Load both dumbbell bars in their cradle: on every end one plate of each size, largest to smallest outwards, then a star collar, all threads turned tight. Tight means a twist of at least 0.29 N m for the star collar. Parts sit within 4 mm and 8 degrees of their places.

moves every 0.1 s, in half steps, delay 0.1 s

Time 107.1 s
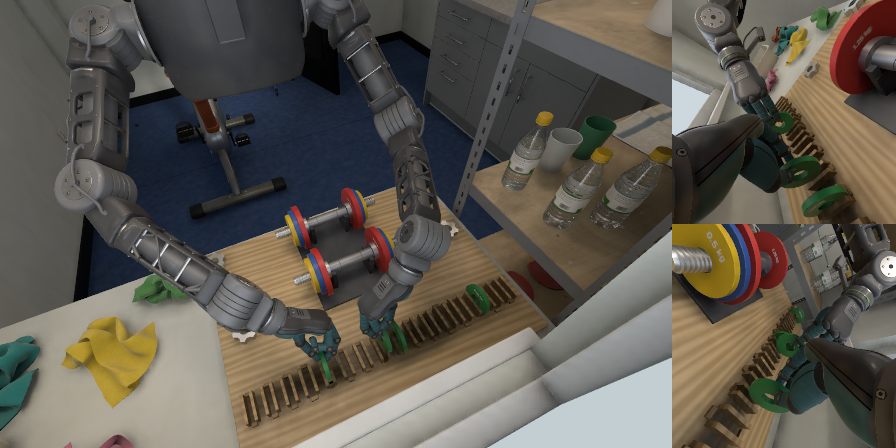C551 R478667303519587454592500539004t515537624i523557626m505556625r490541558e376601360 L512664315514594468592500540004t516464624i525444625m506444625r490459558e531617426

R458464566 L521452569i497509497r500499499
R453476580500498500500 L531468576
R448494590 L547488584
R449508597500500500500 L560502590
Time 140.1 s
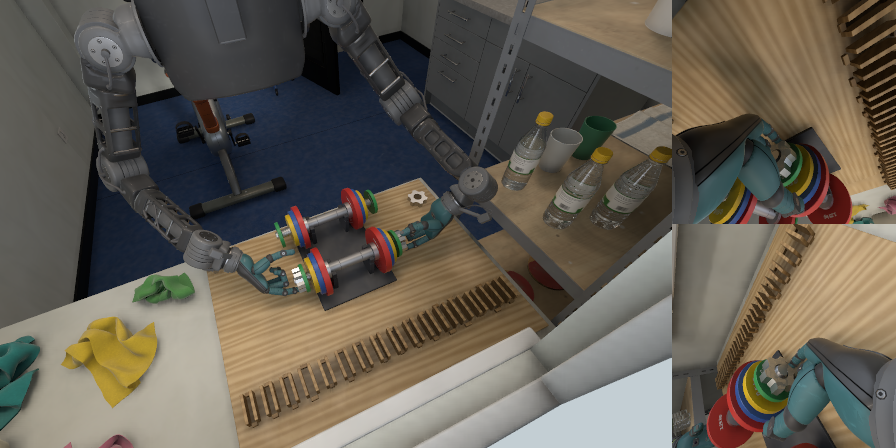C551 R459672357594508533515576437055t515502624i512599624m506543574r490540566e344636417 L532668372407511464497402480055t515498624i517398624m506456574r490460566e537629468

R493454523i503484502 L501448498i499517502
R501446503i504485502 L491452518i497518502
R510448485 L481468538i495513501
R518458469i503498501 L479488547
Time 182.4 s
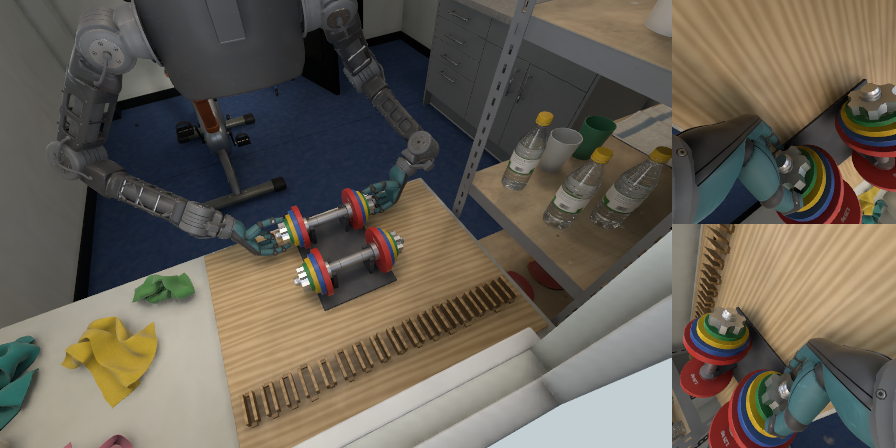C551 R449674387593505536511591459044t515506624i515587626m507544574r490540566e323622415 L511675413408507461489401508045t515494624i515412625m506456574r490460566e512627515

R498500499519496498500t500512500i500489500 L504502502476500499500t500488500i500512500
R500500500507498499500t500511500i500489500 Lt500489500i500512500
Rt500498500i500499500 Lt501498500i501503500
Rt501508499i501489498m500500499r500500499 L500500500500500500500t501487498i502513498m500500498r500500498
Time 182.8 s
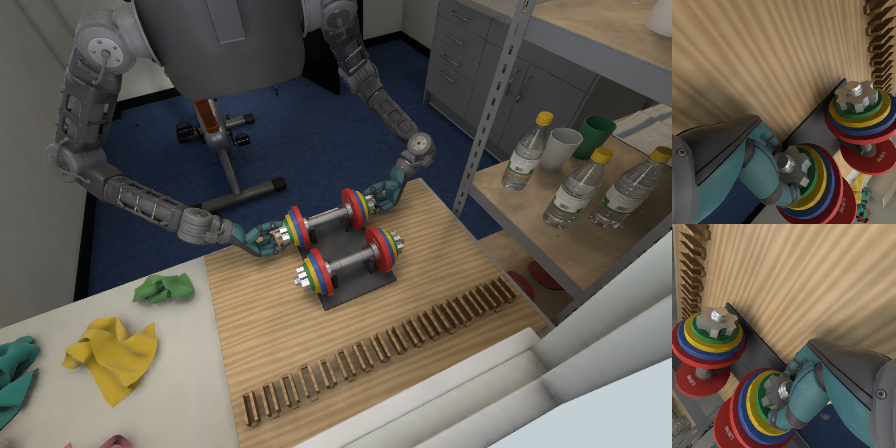C551 R448675386592500539512595472032t515515625i515580626m507544574r490540566e323622412 L512675413408501461488404526032t515486624i514421626m506456574r490460566e507628516

Rt502520497i502478496m500500497r500500497 Lt502476495i503524495m500500497r500500497
Rt502528494i503472493 Lt502472494i503527493m500500497r500500497
Rm500500497r500500497 Lt502470493i503530492m500500497r500500497
Rt502529493i503470492m500500497r500500497 Lm500500497r500500497
Rm500500497 Lt503470493m500500497r500500497
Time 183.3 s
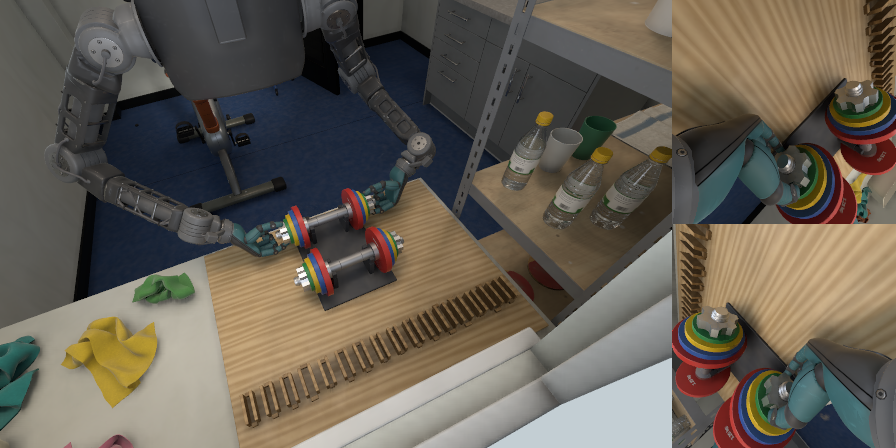C551 R449675386592500539513595472030t515516624i515578625m507544571r490540562e324622412 L512675414408501461488404526030t515484624i515422625m506456570r490460562e507628516

Rm500500497r500500497 L500500500m500500497r500499497
Rm500500497
Rm500500497r500501497 Lm500500497r500499497
L500500500493500496500
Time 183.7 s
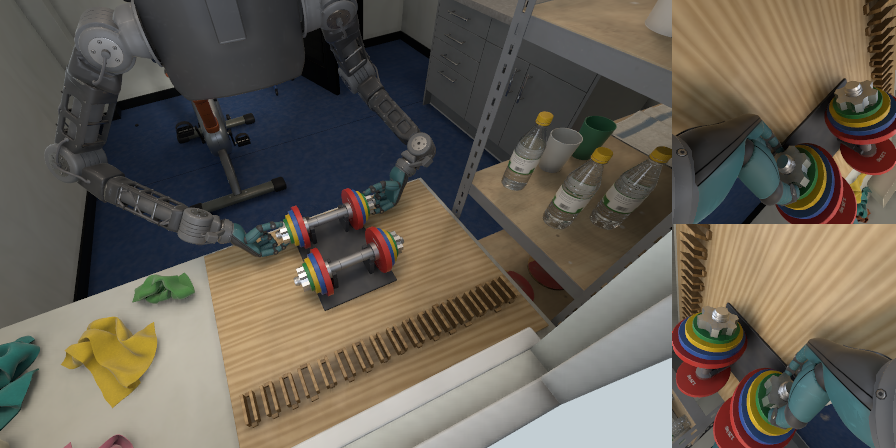C551 R449674386592500539513595472030t515516624i515578625m507544567r490540559e324622412 L512675413408501461488404526030t514484624i514423625m506456566r490459559e507628516

Rm500501497 L500500500481500493500m500500497r500499498
Rr500501499 L499498502472500488500
L500498500469500487500
L501498498467500486500t498471493m500499499r500499500
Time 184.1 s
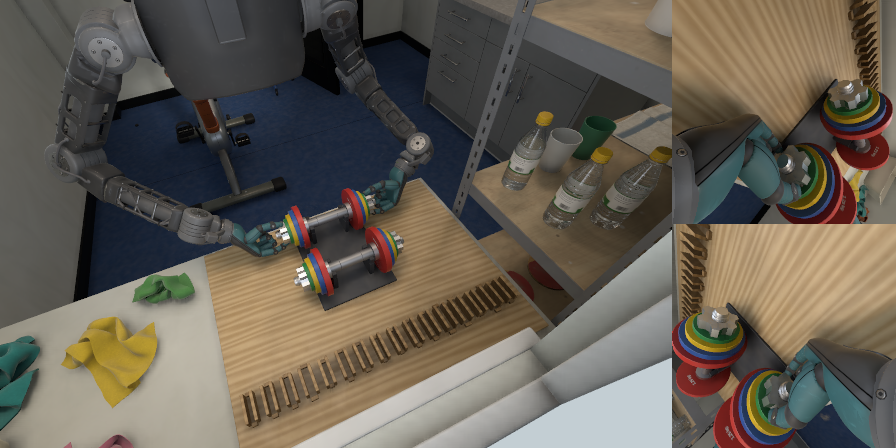C551 R449674386592499539513595472030t515516624i515578625m507545563r490541557e324622412 L512675414408500461484408536030t518484624i513422625m506456563r490458556e504628516

Rr500501499 L502498496467500486500
L502496496470498487500
L503496495478498491500t494472493
L503494495483498494500e495498502
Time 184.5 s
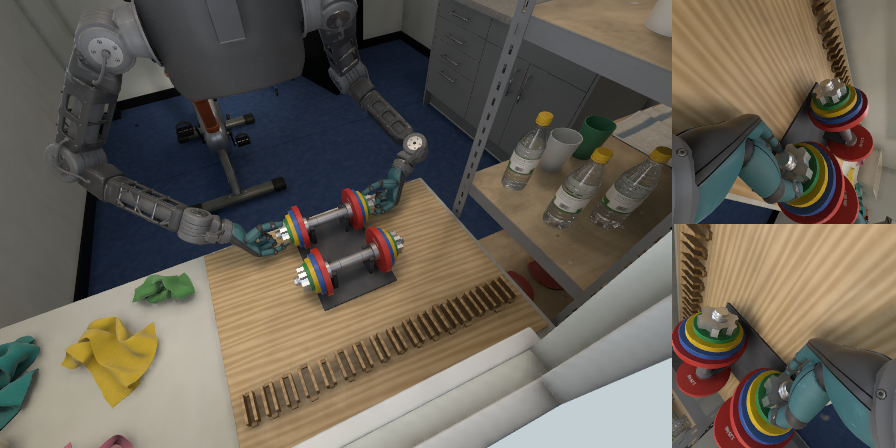C551 R448674386592500539513595471030t515516624i515579625m507545563r490543556e324622412 L511676414408501461477419554029t520483624i513422625m506455562r490457556e499628517

R501500498500500500500 L501498498502500501500e502500501
Lt493473493
hold
Lt493473493i506531492
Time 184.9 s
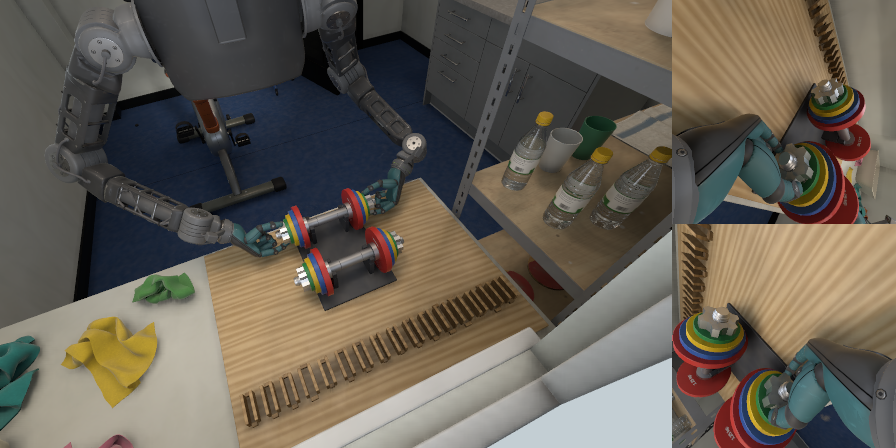C551 R449674386592499539513595471030t514516624i515578625m507545563r490543555e324622412 L511676414408501461476420555029t519482624i513422625m506455562r490457556e498628517

L501500498
Rt502521496i502478496 Lt496481496i504522496
Rt501506499i501494499 L503498499t498494499i500506499
R498500499t500499500i500501500 Lt500501500i499499500
Rt500497500i500503500 Lt500503500i500497500
Rt500494500i500505500m500500501r500500501 Lt500506500i500496500m500500501
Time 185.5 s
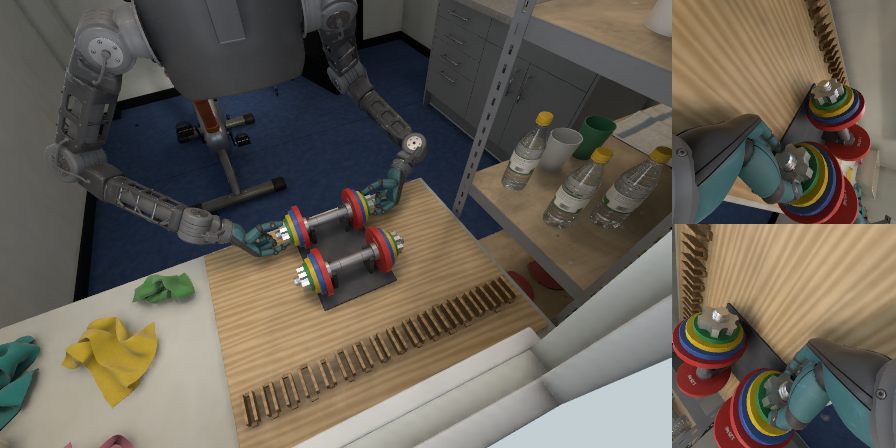C551 R448674386592499539513595471033t514514624i515580625m507545563r490543555e324622412 L511676414408501461476420555032t519484624i513420625m506455562r490457556e498628517

Rt501490500i500510500m500499505r500498505 Lt498512500i501490500m500501505r500502504
R495500497t501493500i500506500m500498507r500499505 L505500503t498509500i502491500m500501506r500503506
R476498490t501497500i500502500m500499507r500499505 L523498512t497504500i501497500m500500506r500503507
R456490485m500500506r500499506 L541492521i501502500m500500506r500501506
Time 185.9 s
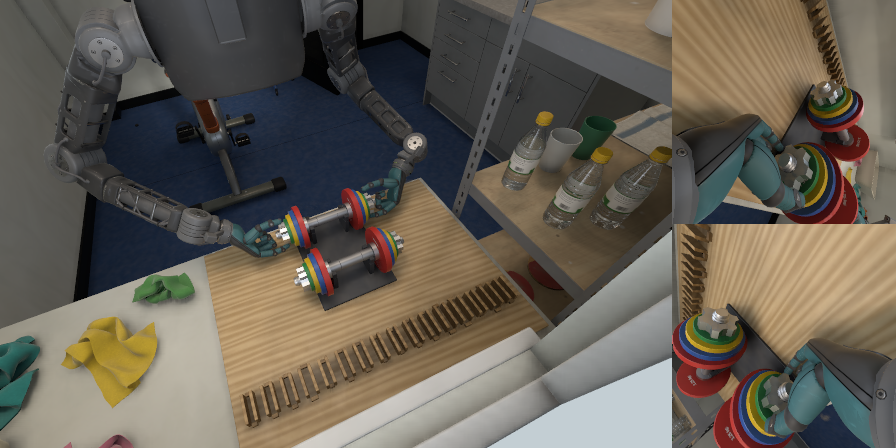C551 R448674386592499539513595472045t515506624i515589625m507543569r490541560e323622412 L512675414408501461476420555046t517495625i514410625m506456568r490460561e498628517

R448468487i500499500 L544470529m500500505
R455442500 L531446531m500501504
R473414518m500500501r500500501 L507416530
R492400530 L484400528m500500501
